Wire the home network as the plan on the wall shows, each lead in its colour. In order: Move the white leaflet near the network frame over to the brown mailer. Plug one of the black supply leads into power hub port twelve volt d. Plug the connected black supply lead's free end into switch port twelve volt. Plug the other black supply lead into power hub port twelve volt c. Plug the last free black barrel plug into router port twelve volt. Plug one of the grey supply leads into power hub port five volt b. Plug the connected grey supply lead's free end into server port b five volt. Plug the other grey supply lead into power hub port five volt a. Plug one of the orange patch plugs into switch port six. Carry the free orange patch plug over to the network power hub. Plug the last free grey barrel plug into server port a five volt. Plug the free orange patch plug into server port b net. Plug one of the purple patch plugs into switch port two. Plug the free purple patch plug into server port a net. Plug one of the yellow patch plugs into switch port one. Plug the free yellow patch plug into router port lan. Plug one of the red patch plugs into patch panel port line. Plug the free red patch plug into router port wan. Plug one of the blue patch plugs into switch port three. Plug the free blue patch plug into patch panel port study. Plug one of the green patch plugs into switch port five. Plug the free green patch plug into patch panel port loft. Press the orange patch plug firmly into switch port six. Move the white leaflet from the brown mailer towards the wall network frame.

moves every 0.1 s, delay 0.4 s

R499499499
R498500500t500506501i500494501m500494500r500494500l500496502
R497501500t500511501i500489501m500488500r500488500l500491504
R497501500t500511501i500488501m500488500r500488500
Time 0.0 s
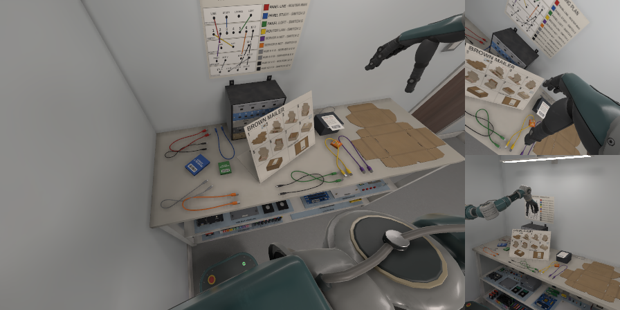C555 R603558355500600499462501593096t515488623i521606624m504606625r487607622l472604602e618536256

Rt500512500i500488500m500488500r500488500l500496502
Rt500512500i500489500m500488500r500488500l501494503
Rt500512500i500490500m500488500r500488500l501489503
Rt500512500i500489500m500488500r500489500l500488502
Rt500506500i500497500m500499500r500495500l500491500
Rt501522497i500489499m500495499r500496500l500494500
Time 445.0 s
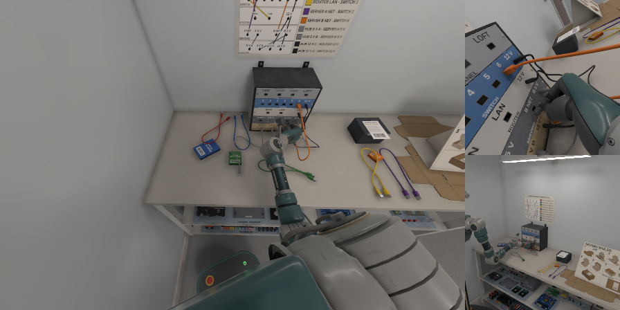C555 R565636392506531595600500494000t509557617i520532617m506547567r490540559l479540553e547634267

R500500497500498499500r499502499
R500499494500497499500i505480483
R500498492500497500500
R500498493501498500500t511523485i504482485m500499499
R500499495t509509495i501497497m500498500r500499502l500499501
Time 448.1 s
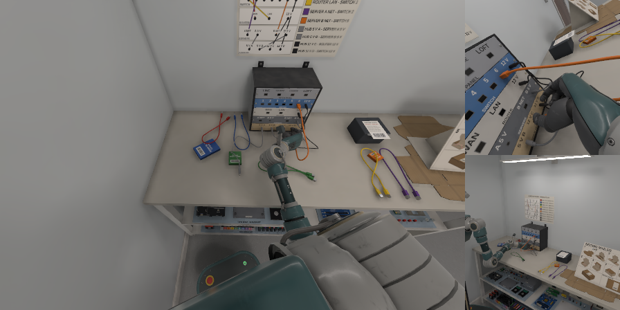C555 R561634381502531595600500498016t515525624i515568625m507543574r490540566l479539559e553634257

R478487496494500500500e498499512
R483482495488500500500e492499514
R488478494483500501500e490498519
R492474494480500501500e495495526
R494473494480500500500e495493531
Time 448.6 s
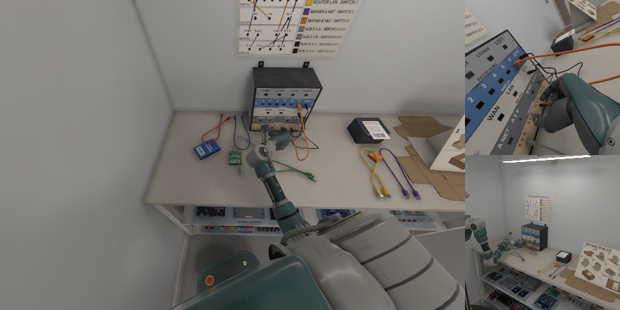C555 R548632380502533594600500498017t515524624i515569625m507543574r490540566l479539559e551634260

R494472493480500500500e490492534
R494473493480500501500e486491535
R495476494483500501500
R497482496487500500500
R498490497493500500500
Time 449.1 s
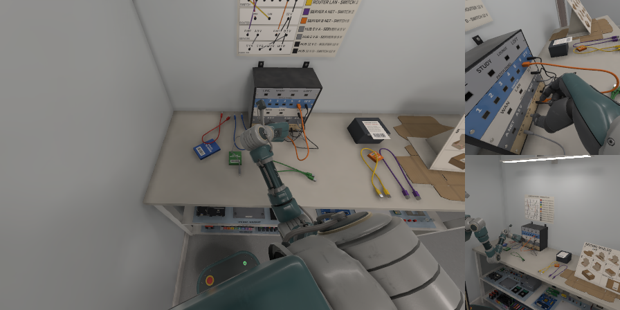C555 R543622377502560580600500498017t515524624i515569625m507543574r490540566l479539559e548633271

hold
hold
hold
R501498497499495500500t501498500i500502500
R503497496498490500500e504503493
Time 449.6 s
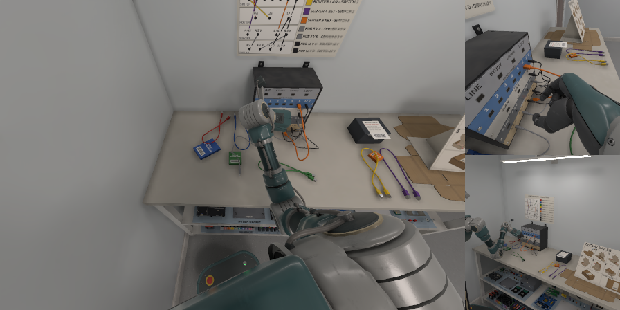C555 R542613375501577564600500498017t515524624i515569625m507543574r490540566l479539559e542628284

R505495494497485501500t500498500i500502500e503504489
R505495493496482501500e508503490
R505494493496481501500
R506494494496480500500
R505494495496480500500
R505494494496481500500
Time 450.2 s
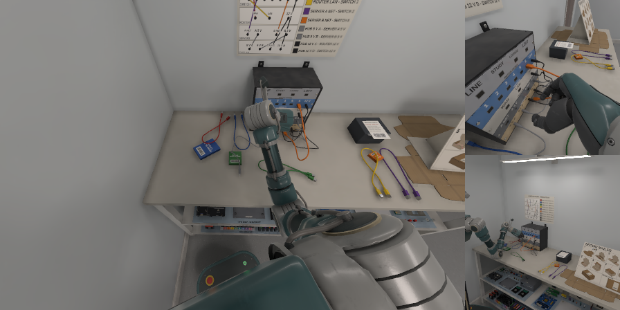C555 R543613374493578562599501510020t515523624i515571625m507543574r490540566l479539559e543629282

R504494494496481500500
R505494494496481499500e525494499
R504494494496480499500e531491500
R505494494496481499500e529491500
R504494494496481499500e523492501
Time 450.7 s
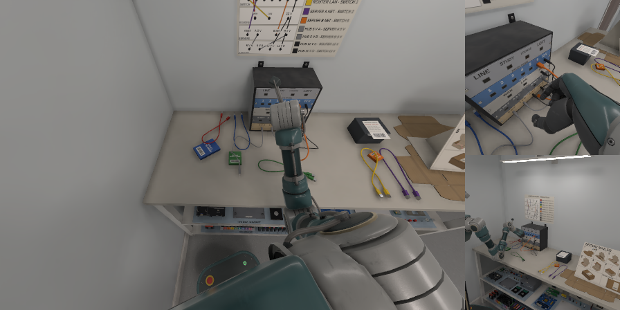C555 R544610371473583550590503543020t515522624i515571625m507543574r490540566l479539559e552629279

R504494495496481498500
R504494495496480498500
R504495495497480498500
R504495495497481498500
R504495495497481498500
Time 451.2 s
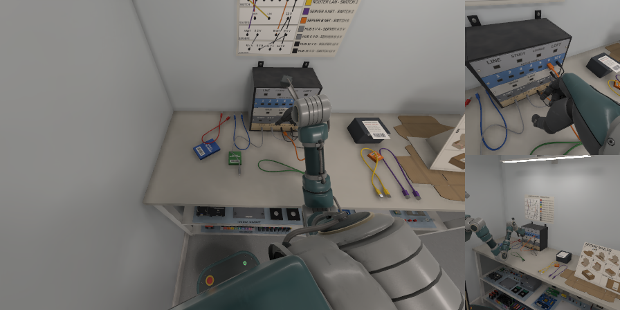C555 R546608367461586532571506571020t515522624i515571625m507543574r490540566l479539559e564625279

R504495496497481497500
R503496496497480497500
R503496496497480497500e519486505
R504496496498481497500e523483503
R505496497498481496500e529478501
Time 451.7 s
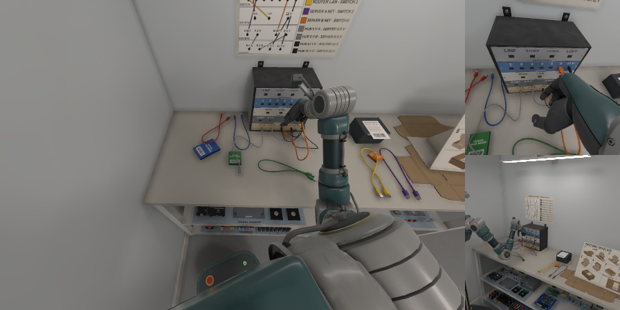C555 R548606365457589512543509590020t515522624i515571625m507543574r490540566l479539559e573621281

R504497497498481496500e527478501
R505497497499481496500
R505498496501481496500
R505498496502481495500
R505498496503481495500
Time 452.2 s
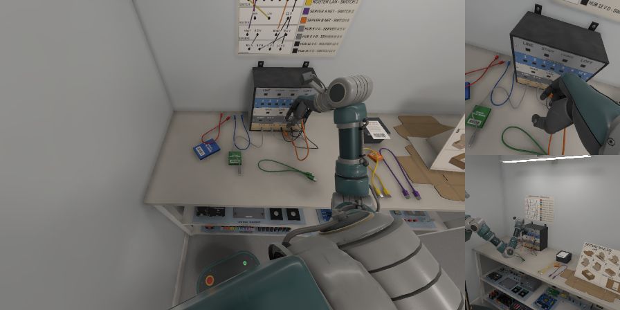C555 R551604363461592493510512599020t515522624i515571625m507543574r490540566l479539559e583613283

R506498497503481495500
R507499497503481496500
R507500497504481496500
R508500497504481496500
R508501497505481496500
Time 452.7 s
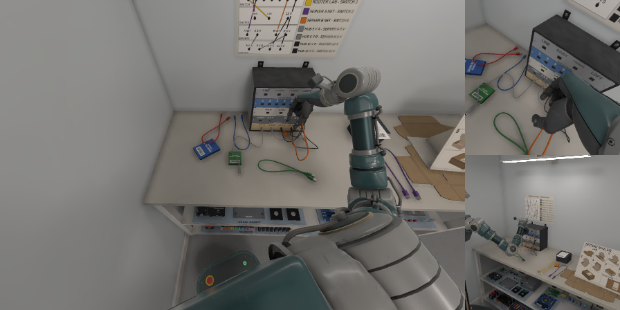C555 R554604361474595482477512597020t515522624i515571625m507543574r490540566l479539559e590606284

R508501497505482496500
R508502498505482497500
R508501498505481497500
R508502498505481498500
R508501498505481498500e512487497
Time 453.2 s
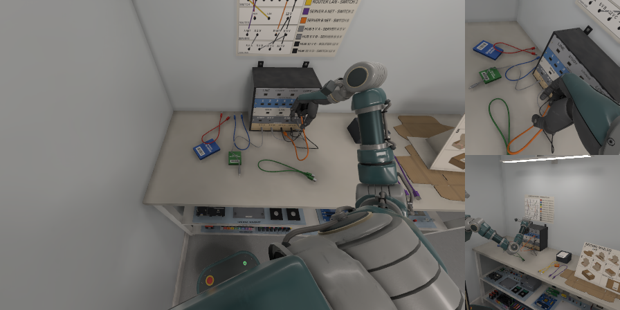C555 R559604360487598482447508584020t515522624i515571625m507543574r490540566l479539559e594602284

R509501498506481498500e513486497
R509501497506481498500
R507502497506481499500
R506502498505481500500
R507504498505483500500
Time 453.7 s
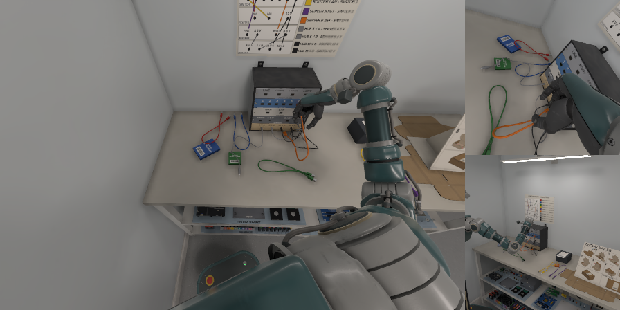C555 R564606360496599488422504563020t515522624i515571625m507543574r490540566l479539559e597598284

R508508498504487500500e505494497
R506512498502492500500e509492493
R502513498501497500500e506496493
R500509498
hold
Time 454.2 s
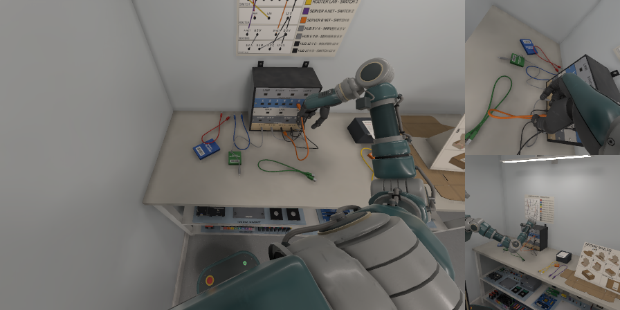C555 R568607360500600498406501534020t515522624i515571625m507543574r490540566l479539559e599595284

hold
R499508499
R500516499
R500521498
R501521498
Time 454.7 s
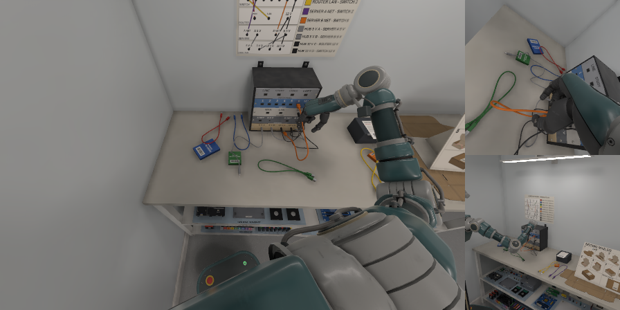C555 R570612360500600500404500528020t515522624i515571625m507543574r490540566l479539559e601594282

R500521498
R500519499
R500512499
hold
hold
